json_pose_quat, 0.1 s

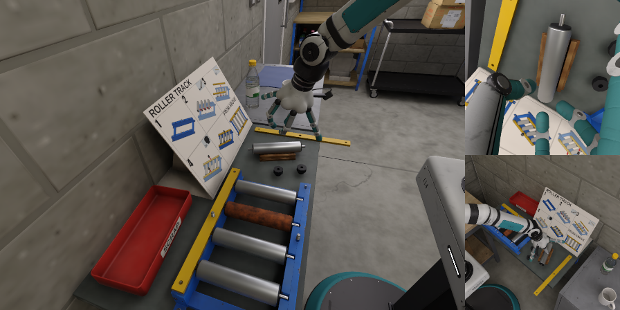R 510 -218 125, 29 -14 -95, 41 91 -1, 36, tips 0 -26 147, 111 -36 130, 15 21 146, -15 21 146, -112 -36 130. Base. Camera 425 426 527, 29 -72 -63, -94 -34 -5
{"arm": {"position": [0.510, -0.218, 0.125], "rotation": [0.156, 0.204, 0.966, -0.040], "gripper": 0.036, "thumb": [0.000, -0.026, 0.147], "index": [0.111, -0.036, 0.130], "middle": [0.015, 0.021, 0.146], "ring": [-0.015, 0.021, 0.146], "little": [-0.112, -0.036, 0.130]}, "base": [0.000, 0.000, 0.000]}

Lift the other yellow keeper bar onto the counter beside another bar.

{"arm": {"position": [0.530, -0.169, 0.127], "rotation": [0.218, 0.279, 0.935, -0.011], "gripper": 0.037, "index": [0.114, -0.037, 0.129], "middle": [0.016, 0.022, 0.146], "ring": [-0.015, 0.022, 0.146]}}
